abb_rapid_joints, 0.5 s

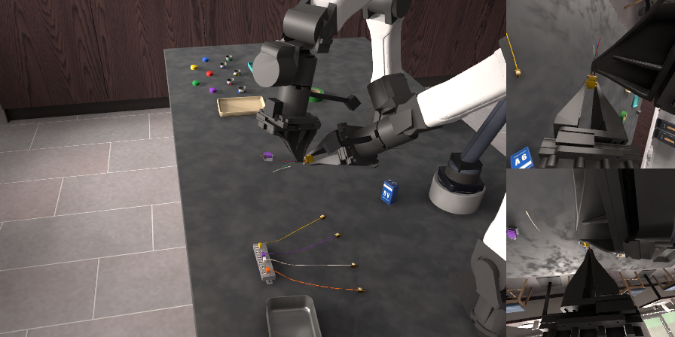R joints 44 21 82 62 88 17, 327 -14 105, 16 20 -97, -46 88 11, 2. L joints 70 1 134 2 115 -96, 298 -27 91, 62 -44 -66, 17 -74 65, 16. Camera 459 740 599, -5 -82 -57, -100 5 1
T_ROB_R: MoveAbsJ [44.2,21.5,82.0,61.7,88.0,17.3], vmax, fine, tool0;
T_ROB_R: g_MoveTo 1.7;
T_ROB_L: MoveAbsJ [70.1,1.2,133.5,2.0,115.5,-95.8], vmax, fine, tool0;
T_ROB_L: g_MoveTo 15.9;

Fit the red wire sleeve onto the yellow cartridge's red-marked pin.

T_ROB_R: MoveAbsJ [44.2,21.4,82.1,61.7,87.9,17.2], vmax, fine, tool0;
T_ROB_R: g_MoveTo 16.7;
T_ROB_L: MoveAbsJ [70.1,1.3,133.5,2.0,115.5,-95.8], vmax, fine, tool0;
T_ROB_L: g_MoveTo 12.9;
